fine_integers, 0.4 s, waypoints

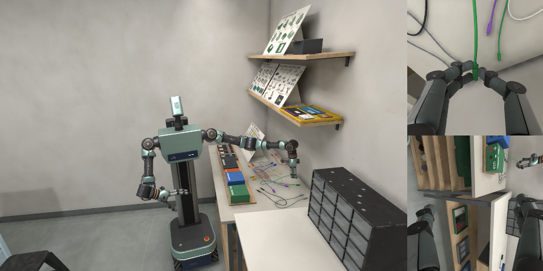R 494 -76 975, -5 84 -54, 7 54 84, 126, tips 0 -75 146, 12 74 147, -12 74 147. L 432 747 946, 8 11 -99, -77 64 1, 4, tips 0 12 145, 12 -10 146, -12 -9 147. Base. Camera 1587 -103 1800, -92 17 -35, 21 97 -8
49382,-7562,97535,-501,-26867,-14701,12610,0,-7490,14558,1152,7365,14673,-1151,7365,14673,43168,74731,94598,-12851,27287,998,385,0,1152,14483,1152,-958,14645,-1151,-927,14654,0,0,0

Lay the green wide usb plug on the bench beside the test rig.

49318,-7547,97558,-491,-26876,-14699,12610,0,-7487,14559,1152,7360,14675,-1151,7360,14675,43986,68586,99197,-8839,29091,-601,0,0,225,14094,1152,-215,14349,-1152,-200,14361,-1,-11,2
